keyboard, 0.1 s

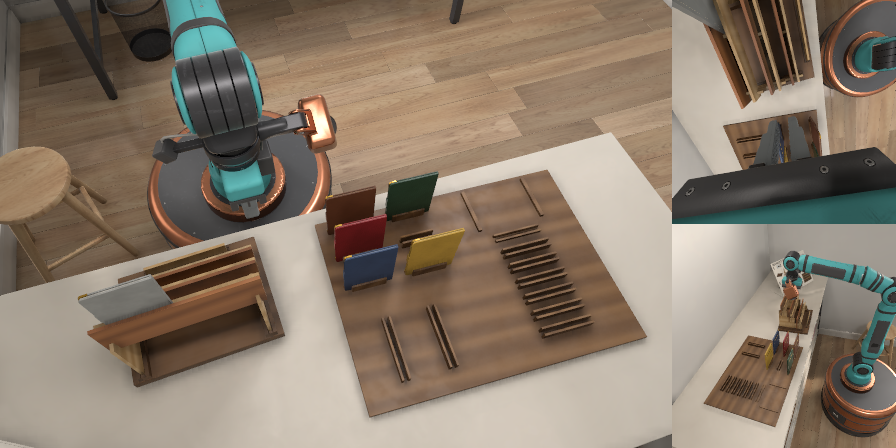R -136 624 399, -1 100 0, -30 0 95, 14. Base. Camera 930, -1 86 50, 100 1 0

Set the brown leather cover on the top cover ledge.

> d17 f8 w14
